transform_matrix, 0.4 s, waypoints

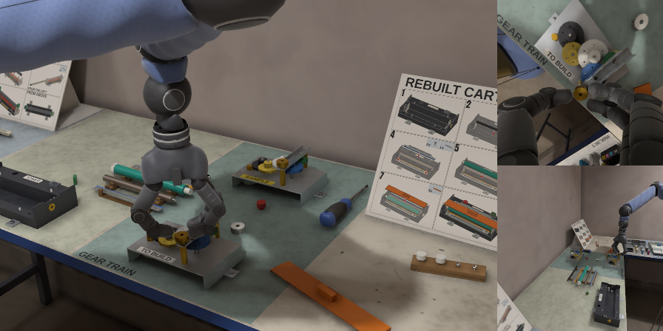R 544 -295 93, 0 0 -100, 89 -45 0, 23, tips 0 -24 159, 15 22 160, -15 22 160. Base. Camera 30 -1209 727, 53 73 -44, 80 -60 -4
matrix: 0.448 0.894 0.002 0.544 0.894 -0.448 -0.001 -0.295 0.000 0.002 -1.000 0.093; gripper: 0.023; thumb: 0.000 -0.024 0.159; index: 0.015 0.022 0.160; middle: -0.015 0.022 0.160
base: 0.000 0.000 0.000

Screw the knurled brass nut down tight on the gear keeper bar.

matrix: 0.449 0.893 -0.001 0.544 0.893 -0.449 0.000 -0.295 0.000 -0.001 -1.000 0.093; gripper: 0.013; thumb: 0.000 -0.017 0.159; index: 0.015 0.017 0.160; middle: -0.015 0.017 0.160
base: 0.001 0.000 0.001
